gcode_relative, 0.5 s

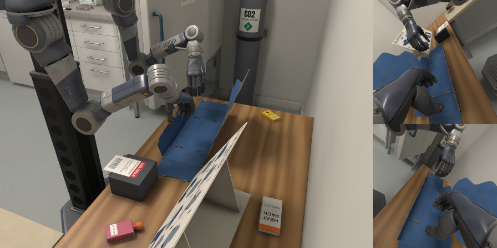R 427 -33 940, 0 2 -100, 10 99 2, 52, tips 15 14 124, 21 80 125, 4 81 125, -12 81 122, -28 83 109. L 395 222 921, 10 -3 -99, -30 95 -6, 52, tips 15 -13 124, 21 -81 125, 4 -80 125, -12 -81 122, -27 -83 109. Base. Camera 792 -844 1507, -31 77 -56, 93 37 -1

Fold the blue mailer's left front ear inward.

T1 G91 G1 X25.3 Y81.2 Z-50.5 A-1.6 B0.2 C6.9 S52.3
T2 G91 G1 X-64.3 Y73.9 Z-28.8 A-1.0 B-3.2 C8.0 S52.6
